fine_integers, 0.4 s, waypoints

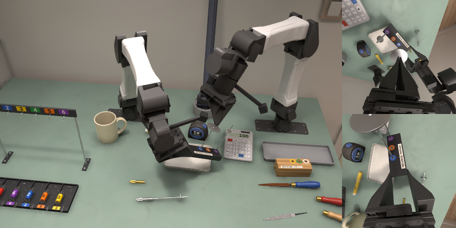R 346 -43 125, -15 36 -92, 92 40 1, 39. L 301 40 206, 18 -41 -89, 83 -42 36, 2. Camera 1100 -8 891, -76 -9 -64, -12 99 0
34617,-4324,12450,-15312,-23352,-3191,3938,30135,4017,20648,23169,13417,-644,195

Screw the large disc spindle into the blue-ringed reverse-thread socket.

34614,-4322,12450,-15308,-23467,-3195,2948,29909,4012,20630,16337,21692,-2987,0
